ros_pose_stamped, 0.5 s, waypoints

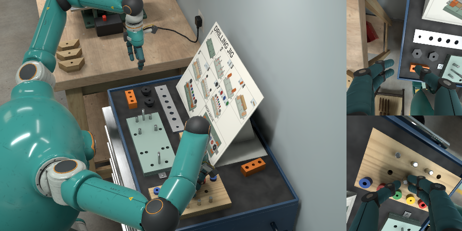R 421 -286 43, -6 -7 -100, -90 -42 9, 14, tips 0 -16 145, 12 15 147, -12 15 146. L 434 269 127, 1 0 -100, 0 -100 0, 43, tips 0 31 145, 12 -29 147, -12 -29 147. Base. Camera 9 -1226 1313, 25 68 -69, 93 -36 -2
right_pose: {position: {x: 0.4212, y: -0.2862, z: 0.0426}, orientation: {x: 0.842, y: -0.537, z: -0.008, w: 0.046}}
right_gripper: {position: 0.0136}
right_thumb: {thumb_x: 0.0000, thumb_y: -0.0158, thumb_z: 0.1455}
right_index: {index_x: 0.0115, index_y: 0.0149, index_z: 0.1468}
right_middle: {middle_x: -0.0115, middle_y: 0.0150, middle_z: 0.1464}
left_pose: {position: {x: 0.4338, y: 0.2687, z: 0.1269}, orientation: {x: -1.000, y: 0.000, z: -0.004, w: 0.002}}
left_gripper: {position: 0.0429}
left_thumb: {thumb_x: 0.0000, thumb_y: 0.0306, thumb_z: 0.1454}
left_index: {index_x: 0.0115, index_y: -0.0293, index_z: 0.1467}
left_middle: {middle_x: -0.0115, middle_y: -0.0293, middle_z: 0.1467}
base: {forward: 0.0000, left: 0.0000, turn_left: 0.000}

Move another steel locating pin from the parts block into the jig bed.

right_pose: {position: {x: 0.4208, y: -0.2862, z: 0.0420}, orientation: {x: 0.842, y: -0.537, z: -0.008, w: 0.046}}
right_gripper: {position: 0.0006}
right_thumb: {thumb_x: 0.0000, thumb_y: -0.0087, thumb_z: 0.1455}
right_index: {index_x: 0.0115, index_y: 0.0067, index_z: 0.1470}
right_middle: {middle_x: -0.0115, middle_y: 0.0070, middle_z: 0.1465}
left_pose: {position: {x: 0.4341, y: 0.2693, z: 0.1272}, orientation: {x: -1.000, y: 0.000, z: 0.000, w: 0.000}}
left_gripper: {position: 0.0433}
left_thumb: {thumb_x: 0.0000, thumb_y: 0.0313, thumb_z: 0.1456}
left_index: {index_x: 0.0115, index_y: -0.0302, index_z: 0.1470}
left_middle: {middle_x: -0.0115, middle_y: -0.0302, middle_z: 0.1470}
base: {forward: 0.0001, left: -0.0004, turn_left: 0.000}
